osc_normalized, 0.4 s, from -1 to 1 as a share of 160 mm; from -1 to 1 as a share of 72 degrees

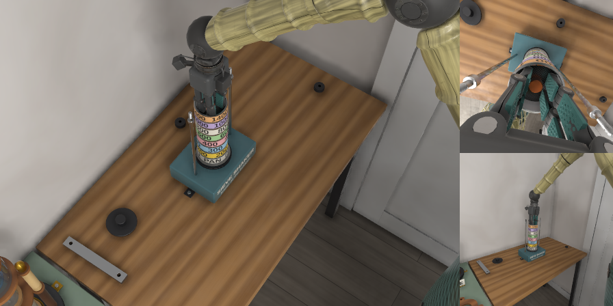R 750 -359 292, 0 0 -100, -29 -96 0, 24. Camera 444 425 1458, 16 -49 -86, -95 -32 0

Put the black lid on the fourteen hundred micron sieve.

[0.034, 0.002, 0.168, 0.000, 0.000, 0.000, 0.56]
